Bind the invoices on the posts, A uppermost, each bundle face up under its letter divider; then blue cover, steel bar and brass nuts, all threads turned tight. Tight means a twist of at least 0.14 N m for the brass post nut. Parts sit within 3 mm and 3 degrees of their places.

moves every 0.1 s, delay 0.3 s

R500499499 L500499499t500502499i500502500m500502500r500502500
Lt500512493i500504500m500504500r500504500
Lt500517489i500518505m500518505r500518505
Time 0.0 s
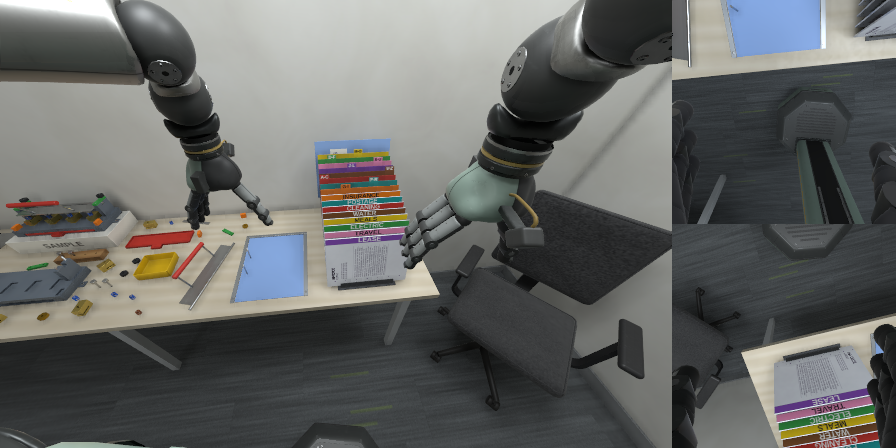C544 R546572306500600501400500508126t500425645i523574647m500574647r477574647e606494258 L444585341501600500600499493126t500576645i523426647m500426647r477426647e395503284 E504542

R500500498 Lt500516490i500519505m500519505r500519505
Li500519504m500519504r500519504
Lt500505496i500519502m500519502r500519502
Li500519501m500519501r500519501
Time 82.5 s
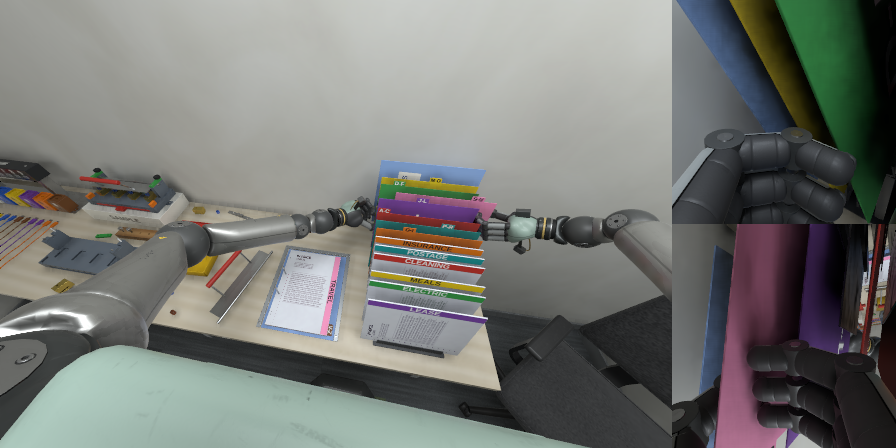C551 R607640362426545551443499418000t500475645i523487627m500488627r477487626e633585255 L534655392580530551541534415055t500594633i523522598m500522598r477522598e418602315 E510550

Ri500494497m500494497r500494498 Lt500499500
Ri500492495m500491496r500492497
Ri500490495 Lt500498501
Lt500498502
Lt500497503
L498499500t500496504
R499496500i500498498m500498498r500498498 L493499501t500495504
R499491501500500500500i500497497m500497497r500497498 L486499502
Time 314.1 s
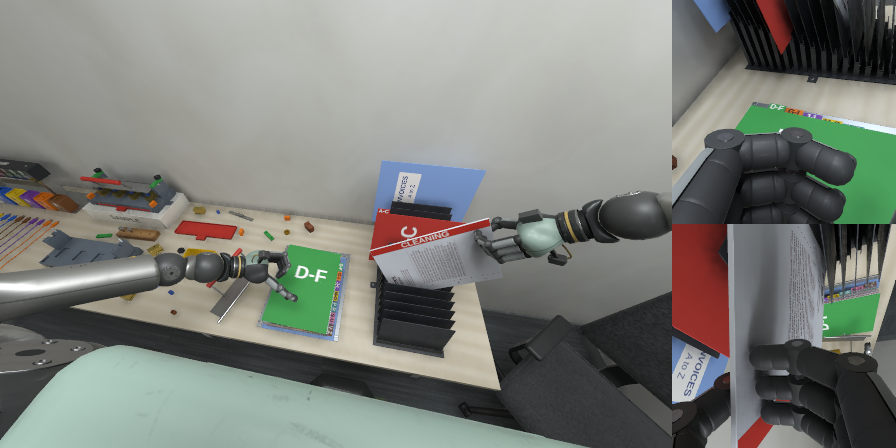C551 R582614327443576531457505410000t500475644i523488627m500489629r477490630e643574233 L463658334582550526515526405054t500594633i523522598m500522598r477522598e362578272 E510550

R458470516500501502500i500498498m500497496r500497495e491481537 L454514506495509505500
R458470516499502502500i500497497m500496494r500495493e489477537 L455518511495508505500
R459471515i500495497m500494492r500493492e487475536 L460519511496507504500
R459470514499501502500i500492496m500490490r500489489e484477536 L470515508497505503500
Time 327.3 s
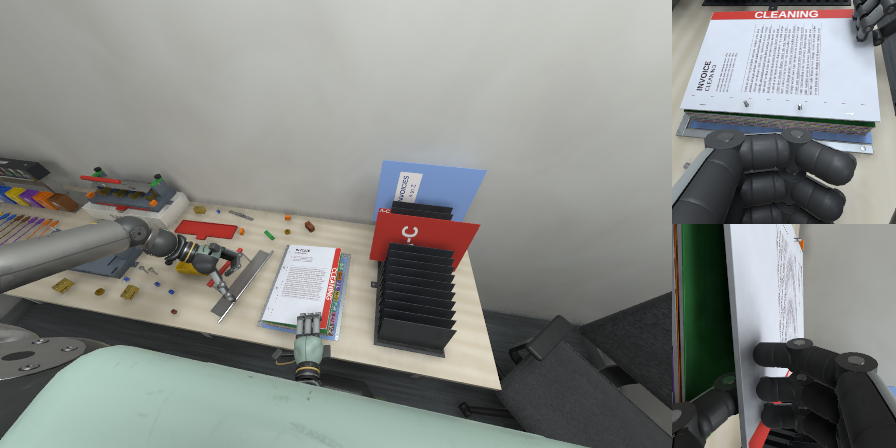C551 R481682307498526597488404525000t500475643i523490631m500490626r477490626e546642203 L426665337577564501490514401055t500594633i523522598m500522598r477522598e362573273 E510550

R501500499
R501502499
R500503499
R500503499
hold
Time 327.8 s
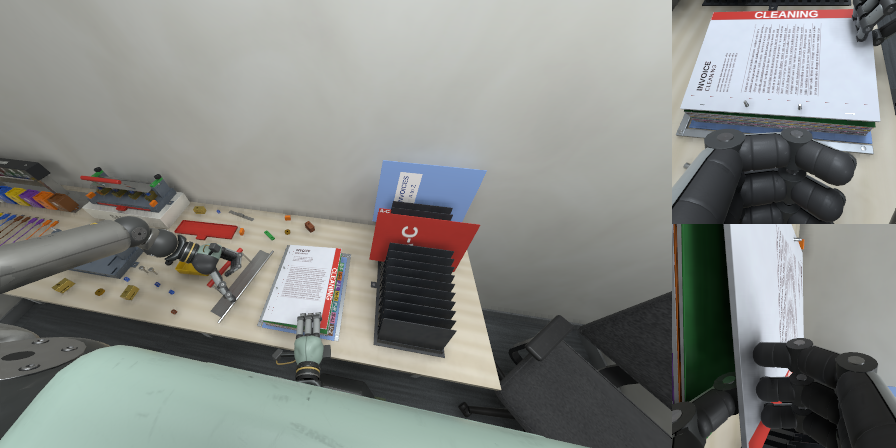C551 R481682307498526597488404525000t500475643i523490631m500490626r477490626e546642204 L426666337577564501490514401055t500594633i523522598m500522598r477522598e362573273 E510550

hold
hold
R501500499500500500500t500517494i500498497m500498500r500498500
Rt500499500i500499500m500499500r500499500
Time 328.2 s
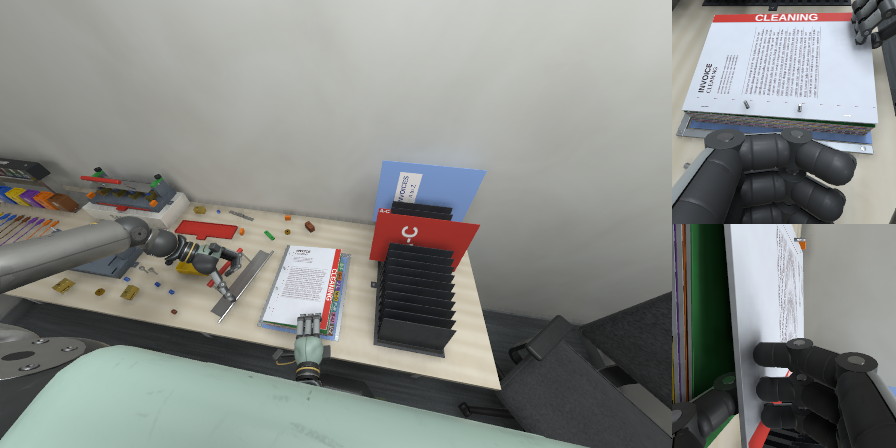C551 R481684307498526597488404525000t500475643i523490631m500490626r477490626e545642205 L426666337577564501490514401055t500594633i523522598m500522598r477522598e362573273 E510550

Ri500501500m500501500r500501500
R501500498
R500500495t500499499i500501500
R499500490t500499500i500503502m500503502r500503502
R498500482t500497500i500514508m500514510r500513510
R498498476t500497501i500512508m500513510
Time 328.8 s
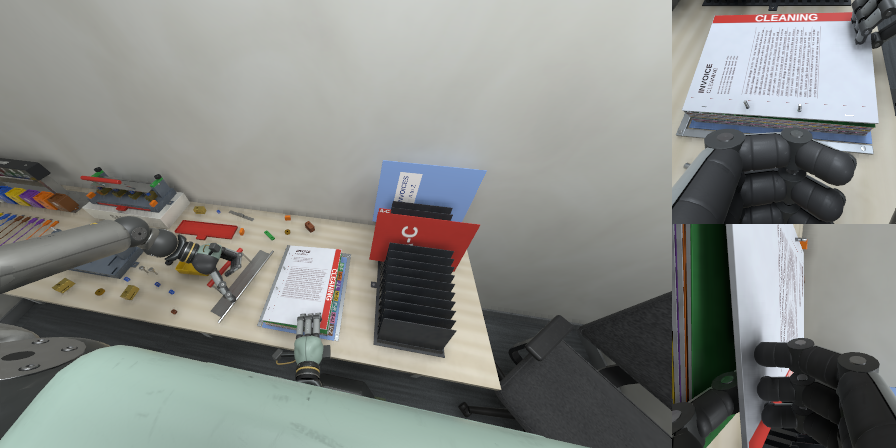C551 R481684307498527596488404526000t500474643i523491631m500490626r477490626e545642205 L426666337577564501490514401055t500594633i523522598m500522598r477522598e362573273 E510550

R504495474502498498500i500508505m500509507
R513494475502496496500
R527491478503493493500t500501500 L503498498
R537489481505490489500i500507503m500507504r500508504e559500496 L507496498501499499500
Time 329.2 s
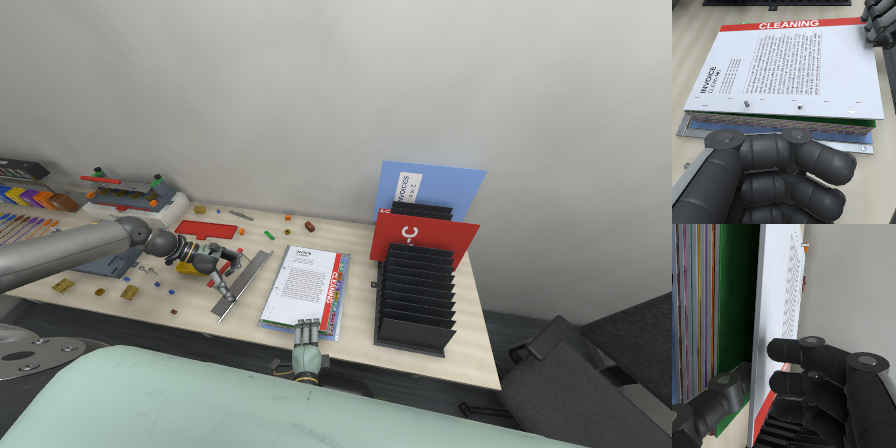C551 R480684300498526596488404526012t500470644i523501637m500500634r477500634e545641200 L426666337577564501490514401055t500594633i523522598m500522598r477522598e362573273 E510550

R544488483506488487500i500515506m500513508r500513508e568496501 L517491495501498498500
R546487485506488487500t500502501i500517506m500515508r500515508 L528485491502497497500
R547487485505488487500i500513504m500513506r500512506 L537480488503495495500
R549487486505487487500t500502500i500508502m500509503r500508503 L544478487503494494500
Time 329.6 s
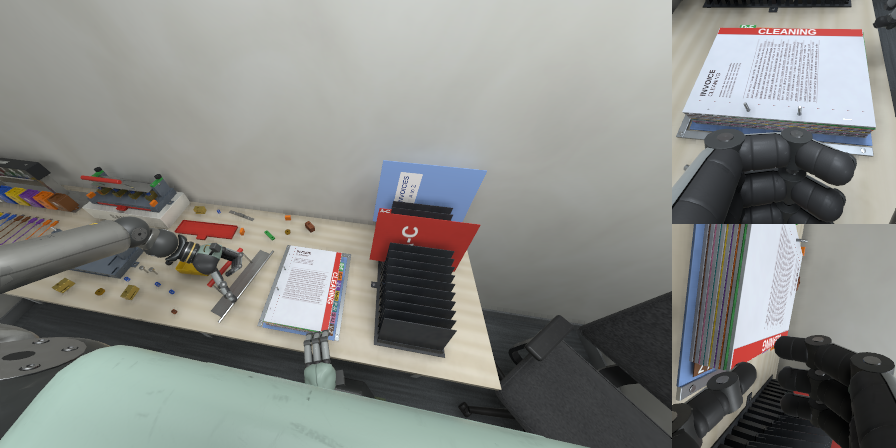C551 R490680291490523597475405519017t500470644i523504639m500504637r477505637e563640196 L428665337578563502491515402055t500594633i523522598m500522598r477522598e362573273 E510550

R551489488506487487500t500503500i500505501r500505502 L545481494503494495500
R552490490506488488500t500503500i500503501m500503501r500503501 L544487505503495495500
R553490491506488488500r500502501e559459512 L544495518503495495500
R553490491506488487500e555454513 L543501529502495496500e513530521
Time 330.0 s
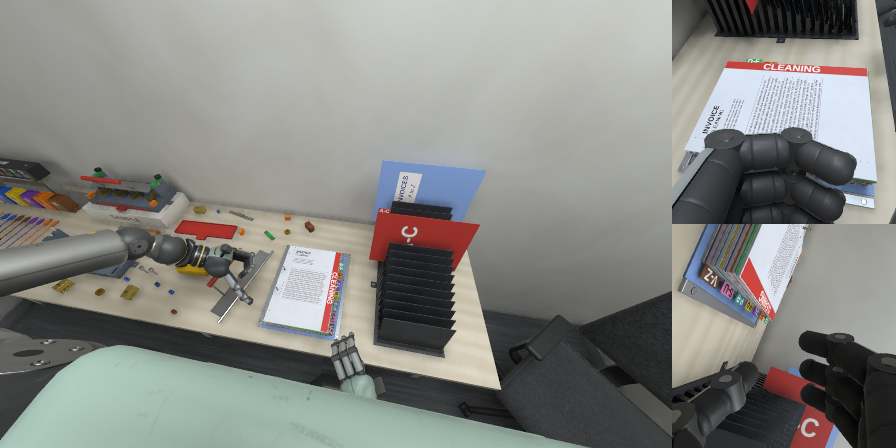C551 R510674284475519595454412506032t500471645i523521646m500521646r477520645e594633197 L443657333581558509498518402055t500594633i523522598m500522598r477522598e359568269 E510550

R554491491506488487500m500501500e549450511 L541503534502496496500
R554491490505488487500r500501500e542448510 L541503535503496496500
R554490490505488487500 L541505533503496496500
R553490490506488488500 L541504533503496496500
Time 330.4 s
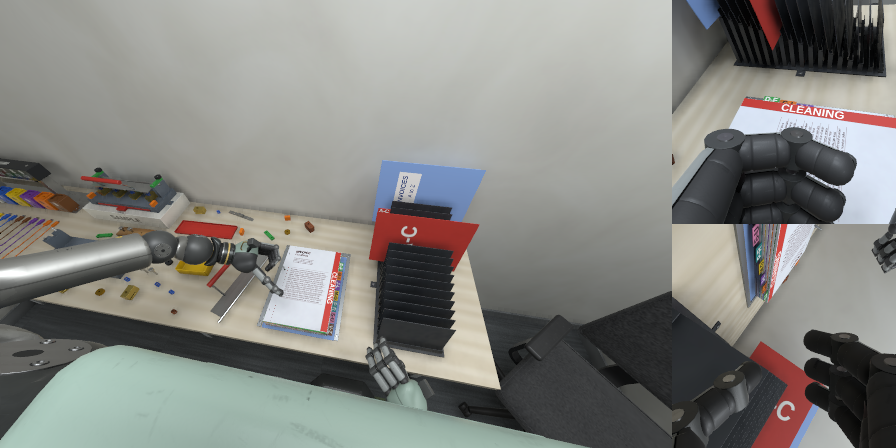C551 R532670280461517591438422488032t500474645i523524646m500523646r477523647e620615201 L461655340584552517507521403055t500594633i523522598m500522598r477522598e362577274 E510550

R552490490506488488500 L541504533502495497500
R553490491505488487500 L541504534502495497500
R552491495505488487500 L540504533503496496500
R551493499506488488500 L539504533503496496500
